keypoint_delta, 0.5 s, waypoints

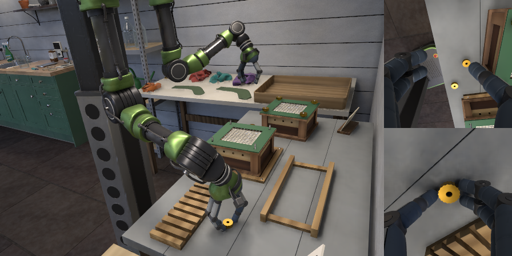R 42 546 593, 0 100 0, -91 0 -41, 27, tips 0 -22 145, 12 22 146, -12 22 146. L 242 362 1326, 0 100 0, 70 0 -71, 53, tips 0 36 146, 12 -35 147, -12 -35 147. Base. Camera 565, -4 40 91, 99 10 0

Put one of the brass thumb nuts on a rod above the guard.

R500488501479499489523499509t500518494i500484495m500486496 L500500500497500504503500497t500500500i500500500m500500500 B500500500
